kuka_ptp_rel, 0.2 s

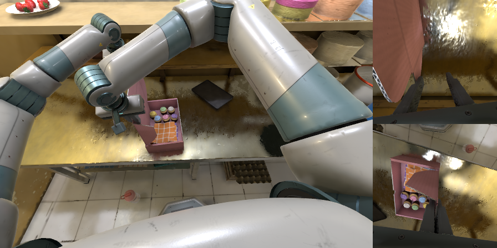R joints 105 -3 -103 111 81 -82 116, 492 116 218, 34 -4 -94, 3 100 -4, 4. L joints 80 24 -70 79 -115 91 -129, 779 137 222, 29 -3 -96, 0 100 -3, 57. Torso joints 766. Base. Head -12 54. Camera 129 -13 660, 57 -12 -82, -20 -98 0

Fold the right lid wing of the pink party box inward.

R: GRIP(3.4)
L: PTP_REL {A1 0.14, A2 -0.86, A3 0.01, A4 -0.18, A5 0.86, A6 0.73, A7 0.45}
L: GRIP(57.3)
